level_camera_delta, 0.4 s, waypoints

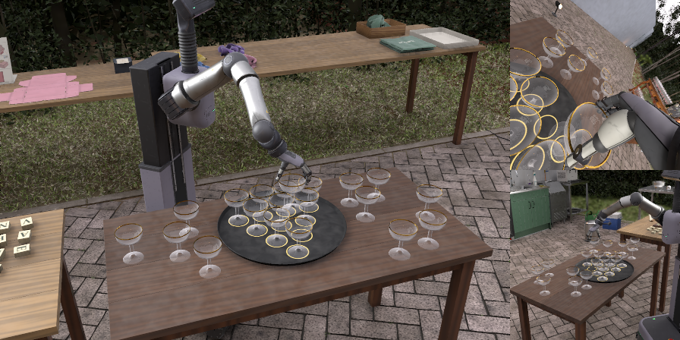R 106 814 1417, -1 100 0, 100 1 -8, 81, tips 12 -14 102, 18 82 106, 3 81 106, -10 80 102. Base. Camera 1055, -1 48 88, 100 3 0

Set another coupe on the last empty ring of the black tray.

R537564519500498500487t500527505i498487502m501489499r501494500 B500500500
